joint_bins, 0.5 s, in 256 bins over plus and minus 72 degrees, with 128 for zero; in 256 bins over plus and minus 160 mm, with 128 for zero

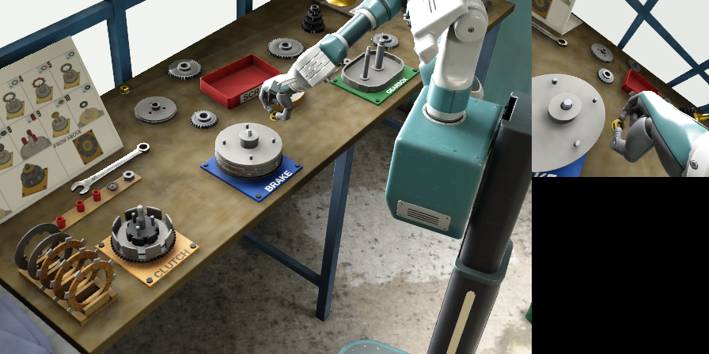R joints 117 57 -125 131 -125 78 -76, 473 -199 949, 0 0 -100, 90 -43 0, 7, tips 18 31 107, 19 60 109, 7 45 63, -10 43 56, -22 42 51. Torso joints 663. Base. Camera -76 1145 2044, 29 -69 -67, -91 -42 3

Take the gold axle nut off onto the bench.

101 135 129 123 101 119 130 0 128 128 128 128 128 128 128 128 128 128 128 128 128 128 128 128 128 128 128
